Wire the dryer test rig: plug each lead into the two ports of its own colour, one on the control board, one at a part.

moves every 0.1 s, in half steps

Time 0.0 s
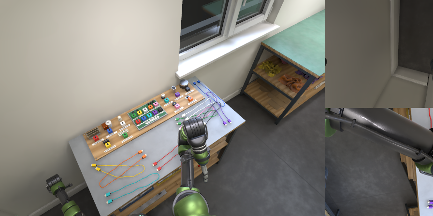C553 R535725336500600500457500590126t500425646i512574647m488574647e530749382 L309882353466588533535545418126t500575645i512426647m488426647e380811287

R501500497 L502498499
R501496497 L500496500
R501490497e496494500 L500488500e499488503
R501478497e496482500 L499478498e499476503
R501466497e496470500 L501464497e498464501
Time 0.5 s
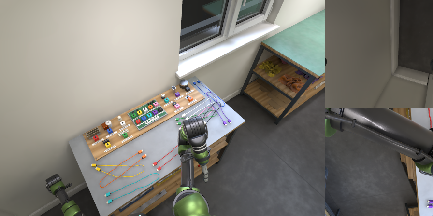C553 R535724336500600500457500590126t500425646i512574647m488574647e530748382 L309880353466588533535545418126t500575645i512426647m488426647e380810287

R501456497e496460500 L501454497e498452501
R501446497e496450500 L501444497e499446503
R501436497e496440500 L502436499e498444501
R501436497e496438500 L502436499e498444501
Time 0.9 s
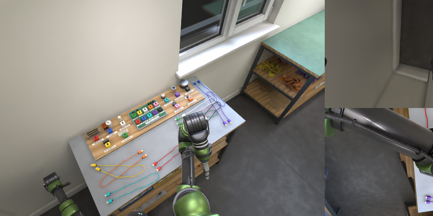C553 R535715336500600500457500590126t500425646i512574647m488574647e530739382 L309872353466588533535545418126t500575645i512426647m488426647e381802287

R501438497e496440500 L502436499e499444503
R499442498e496446500 L499442498e499444503
R500446500e496450500 L499446498e497444504
R501448497e496452500 L499446498e497444504
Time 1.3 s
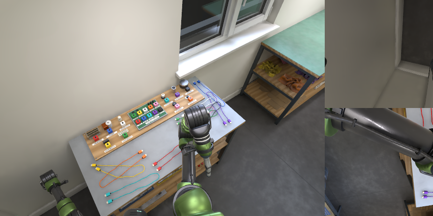C553 R535705336500600500457500590126t500425646i512574647m488574647e530729382 L309862353466588533535545418126t500575645i512426647m488426647e381793286

R501450497e497454499 L501448497e499444503
R501448497e497452499 L502446499e499444503
R501448497e496452500 L502448499e499444503
R501446497e496450500 L500446500e497444504
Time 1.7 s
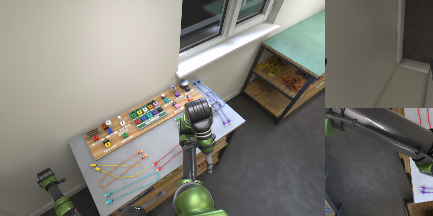C553 R535696336500600500457500590126t500425646i512574647m488574647e530720382 L309853353466588533535545418126t500575645i512426647m488426647e381784286

R501448497e496452500 L499446498e497444504
R501446497e496450500 L499444498e499444503
R501448497e496452500 L501448497e499444503
R501448497e496452500 L501448497e499444503
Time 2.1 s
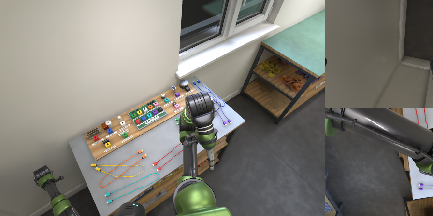C553 R535687336500600500457500590126t500425646i512574647m488574647e530711382 L309844353466588533535545418126t500575645i512426647m488426647e381775286

R501448497e496452500 L502448499e499444503
R501448497e496452500 L502446499e499444503
R501446497e496450500 L502444499e499444503
R501446497e496450500 L501444497e497444504
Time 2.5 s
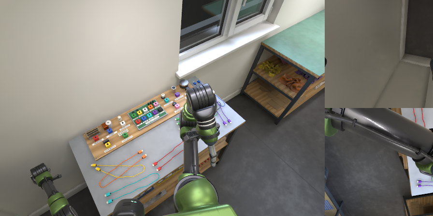C553 R535678336500600500457500590126t500425646i512574647m488574647e530702382 L309835353466588533535545418126t500575645i512426647m488426647e381766286

R501446497e496450500 L501446497e497444504
R501446497e496450500 L499446498e497444504
R501448497e496452500 L499446498e497444504
R501452497e496456500 L499452498e497444504
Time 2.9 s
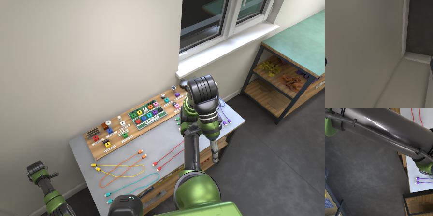C553 R535669336500600500457500590126t500425646i512574647m488574647e530693382 L309826353466588533535545418126t500575645i512426647m488426647e381758286

R501462497e496466500 L501460497e497444504
R501474497 L502472499e497456504
R501486497
hold
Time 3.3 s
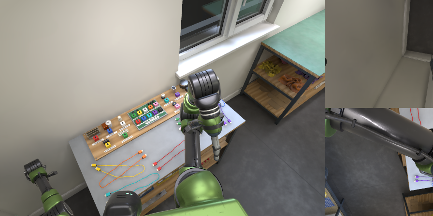C553 R535664336500600500457500590126t500425646i512574647m488574647e530689382 L309821353466588533535545418126t500575645i512426647m488426647e380750287

hold
hold
R502502499498498496500t500508500i500492500m500492500 L504488498505492497500
R504508498494494492500t500512500i500488500m500488500 L507480501512484492500
